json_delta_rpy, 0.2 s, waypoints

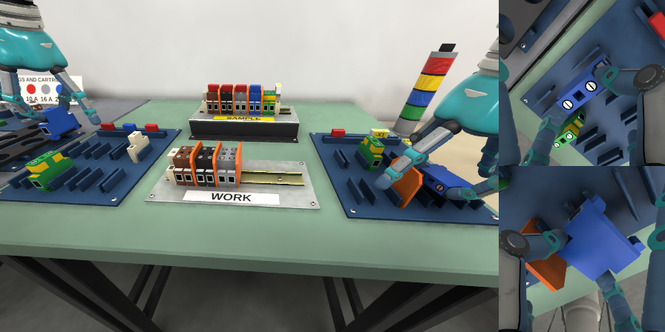R 383 -215 50, 1 0 -100, -96 -27 -1, 35, tips 0 -25 123, 81 0 120, 0 24 123, -81 0 119. L 446 416 95, -1 24 -97, 100 6 0, 33, tips 0 22 122, 85 0 118, 0 -24 122, -76 0 122. Base. Head 7 36. Camera 164 11 207, 80 10 -59, 13 -99 0

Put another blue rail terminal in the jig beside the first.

{"right": {"position": {"x": -0.6, "y": 1.0, "z": 20.0}, "rotation": {"roll": 0.0, "pitch": 0.1, "yaw": 0.0}, "grip": 0.16, "thumb": {"thumb_x": 0.0, "thumb_y": 7.5, "thumb_z": -3.0}, "index": {"index_x": 4.5, "index_y": 0.0, "index_z": -3.2}, "middle": {"middle_x": 0.0, "middle_y": -9.5, "middle_z": -3.5}, "ring": {"ring_x": 3.2, "ring_y": 0.0, "ring_z": 1.4}}, "left": {"position": {"x": -0.5, "y": 0.9, "z": 17.5}, "rotation": {"roll": 0.0, "pitch": 0.1, "yaw": 0.0}, "grip": 0.14, "thumb": {"thumb_x": 0.0, "thumb_y": -28.0, "thumb_z": -18.0}, "index": {"index_x": 0.2, "index_y": 0.0, "index_z": 0.1}, "middle": {"middle_x": 0.0, "middle_y": 42.1, "middle_z": -32.0}, "ring": {"ring_x": 1.1, "ring_y": 0.0, "ring_z": 0.6}}, "base": {"forward": 0.2, "left": 0.0, "turn_left": 0.0}}
